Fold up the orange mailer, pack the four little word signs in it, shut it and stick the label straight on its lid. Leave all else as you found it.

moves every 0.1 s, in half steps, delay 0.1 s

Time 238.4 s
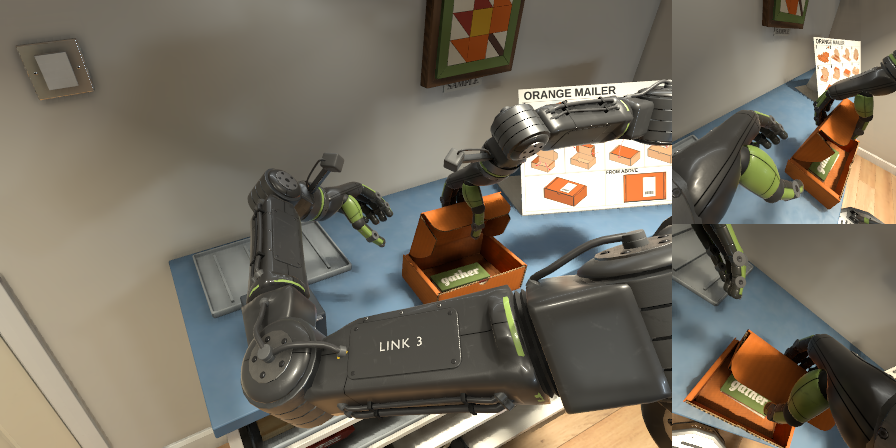C535 R552622413504599489462512592060t516510624i521585625m504585625r488584621l473585609e633575424 L515617409565574483471504404062t515492624i521415625m504414625r487414622l473412609e486595322

R511524480510500503500t499506500i500496500m500498500r500498500l500496500 L538508540515542536500
R512526482510500503500t500511500i499494500m500496500r500499500 L542508546523544535500
R512528482510500503500t500514500i499492500 L543510548524544534500
R510530483507500503500t500514500m500495500 L543510548524544534500
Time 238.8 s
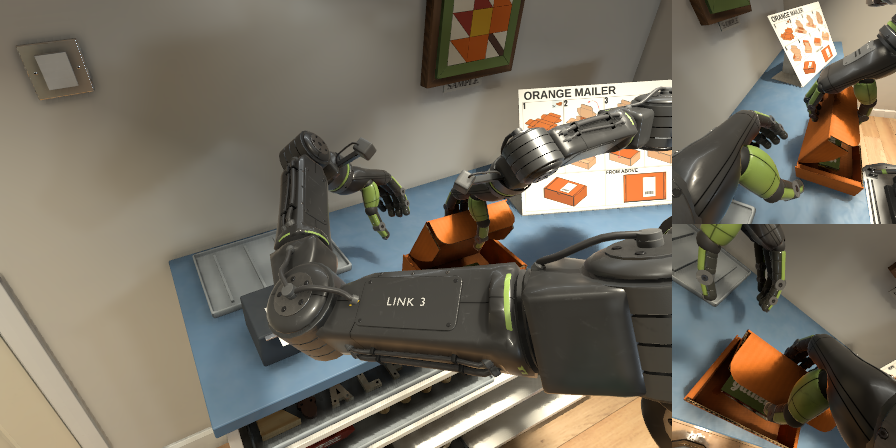C535 R553625411500600500462500593059t516511624i521586625m504586625r488584621l473581609e632578423 L522620419537590478441504420062t515492624i521415625m504414625r487414622l473412609e492592338

R510526486502500499500t500510500 L545510547524542534500
Ri500492500 L548514547526542533500e531482554
Rt500508499 L564536543527538528500
R507516495 L580560534527534520500
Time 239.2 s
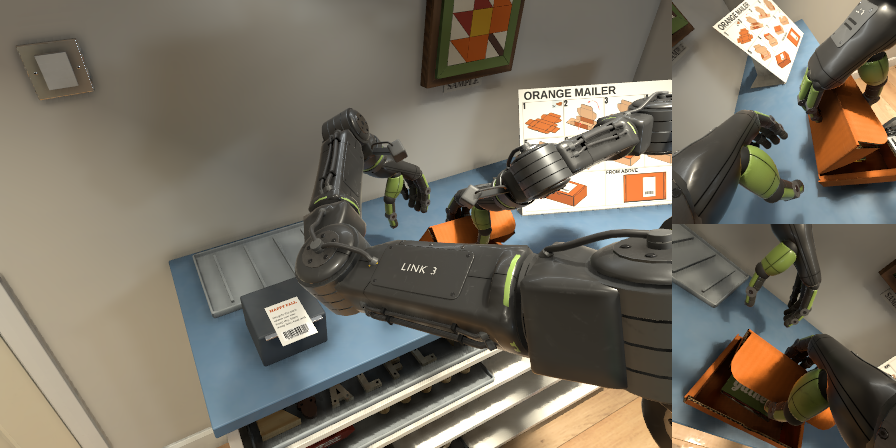C535 R553627410498600504462496592059t516513624i521587625m504587625r488585621l473581609e632579423 L532625429509599489418501442062t515492624i521415625m504414625r487414622l473412609e499589350

L577582522522528514500
Rt500507500m500495500 L555584512517520510500
Rt499506500i500493500 L530556504
L510518500
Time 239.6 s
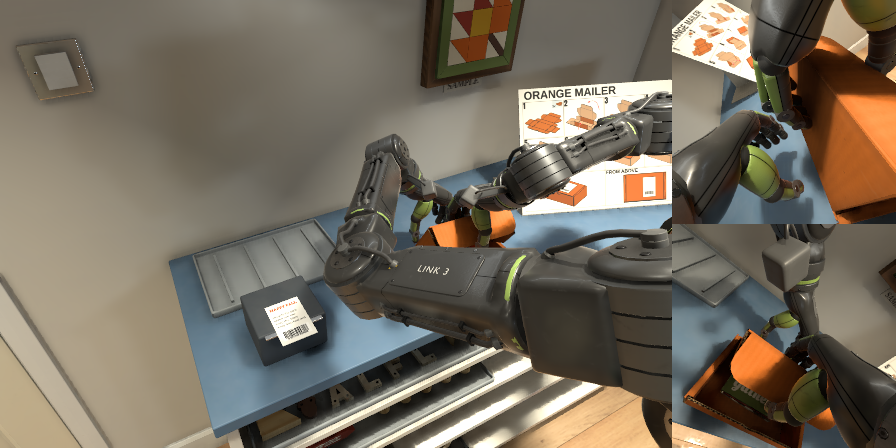C535 R554627410498600504462496592059t516512624i521586625m504586624r488585621l473581609e632579423 L543641433500600500410500456062t515492624i521415625m504414625r487414622l473412609e506597353

Ri500493501
Rt500507500
Rt500505500i500494500m500496500r500498500
R505508497490502497500t500502500i500498500m500499500r500499500
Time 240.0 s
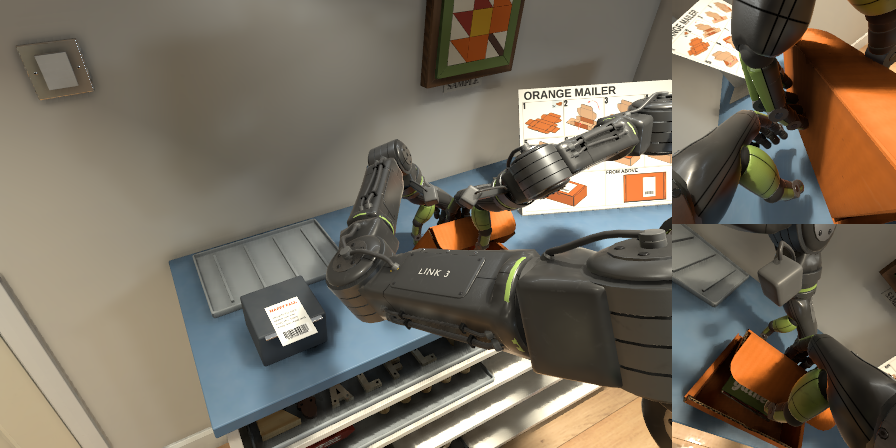C535 R554627410499600504462496592060t516511624i521587625m504587624r488585621l473581609e632579423 L543641433500600500410500456062t515492624i521415625m504414625r487414622l473412609e506597353

R505500497489504495500t500499500i500501499m500501500r500501500l500501500
R507500495489504495500t500498500i500503500m500503500r500503500l500504500
R507502493t500496500i500504500m500504500r500504500l501503500
R508502490493502497500t500483500i500514501m500515501r500514500l500514497
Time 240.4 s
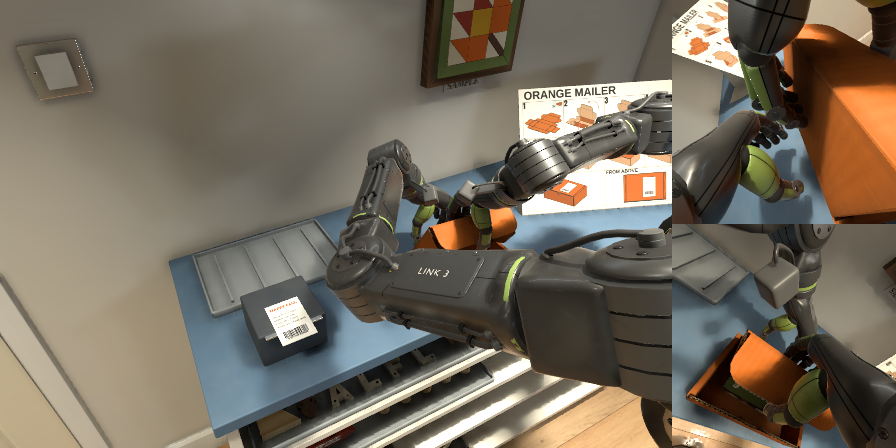C535 R554627409500600499464501593069t516507624i521592624m504591624r488589621l473585609e632579423 L543642433500600500410500455062t515492624i521415625m504414625r487414622l473412609e506597353

R508502487493500497500t500483500i500510501m500517501r500514500l500514496
R507502485493500497500t499485498i500508499m500514500r500511500
R505502487t499496499i500499500m500502500l500505498
R507502485496500498500t499505501i500501500r500498501l499503498e497498500
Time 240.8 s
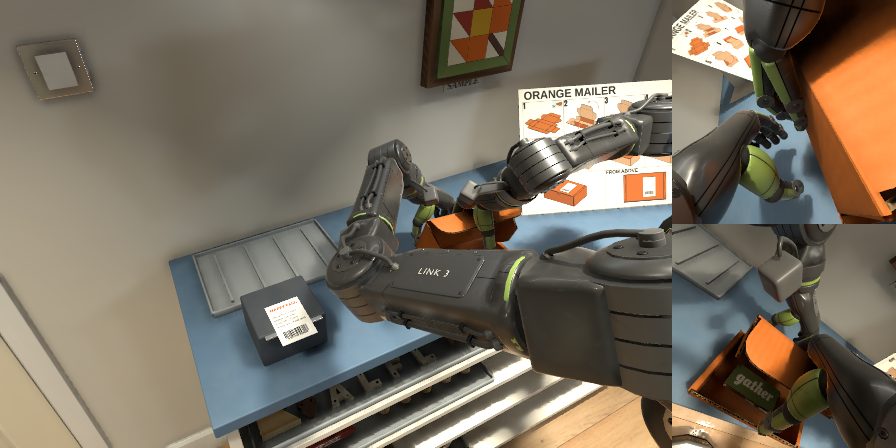C535 R555627406502600496464504593096t515489623i521603625m504608625r488605621l473598606e632580422 L543641433500600500410500456062t515492624i521415625m504414625r487414622l473412609e506597353

R507502485494500499500t500513503i500497501m500495501r500495501l499502499e500498500
R508502487493500497500t501511503l499503499
R506504488t501506501i500494501r500499500l500500501
R506504488495500496500i500493502r500498500l500502499
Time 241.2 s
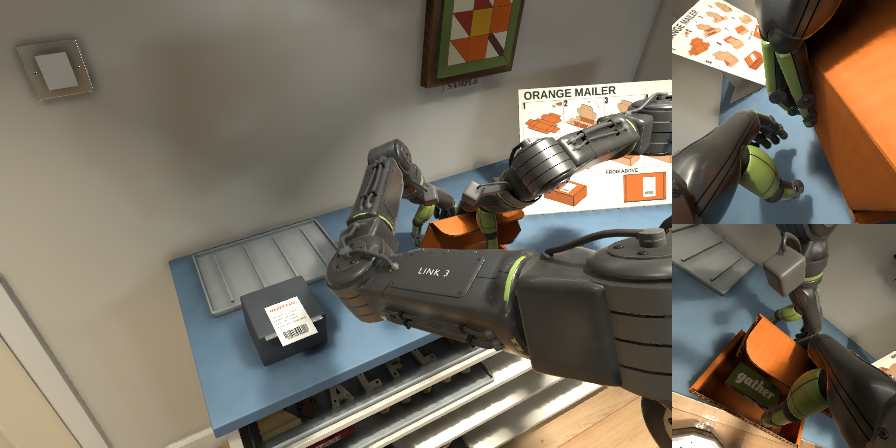C535 R556627404502600493464507593091t516499626i521604625m504605626r488602621l472601604e632579423 L543641433500600500410500455062t515492624i521415625m504414625r487414622l473412609e506597353

R506504488493500497500t500503500i500492502m500498500l500501500
R504504492t499505500i500494502m500497500r500497501
Rt499505501i500493502m500496500l500501500
Rt499501500i500494502m500498500r500498500l500502499
